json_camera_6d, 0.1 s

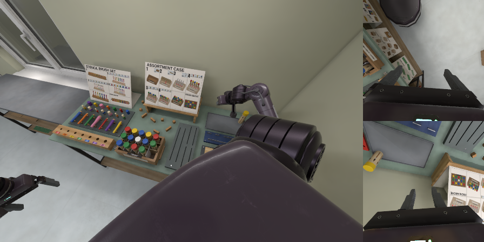R 249 -112 771, -6 3 100, -99 9 -7, 42. L -558 288 487, 0 58 81, -76 53 -38, 110. Base. Head -41 54. Camera 1632, 0 -58 -81
{"right": {"position": [0.249, -0.112, 0.771], "rotation": [0.094, 0.995, -0.023, -0.993, 0.092, -0.067], "gripper": 0.042}, "left": {"position": [-0.558, 0.288, 0.487], "rotation": [0.653, 0.616, -0.441, -0.758, 0.532, -0.379], "gripper": 0.110}, "base": [0.000, 0.000, 0.000], "head": [-0.711, 0.948]}

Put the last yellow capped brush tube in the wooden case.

{"right": {"position": [0.304, -0.120, 0.777], "rotation": [0.050, 0.998, -0.027, -0.998, 0.049, -0.037], "gripper": 0.042}, "left": {"position": [-0.558, 0.288, 0.487], "rotation": [0.653, 0.616, -0.441, -0.758, 0.532, -0.378], "gripper": 0.110}, "base": [0.000, 0.000, 0.000], "head": [-0.710, 0.948]}
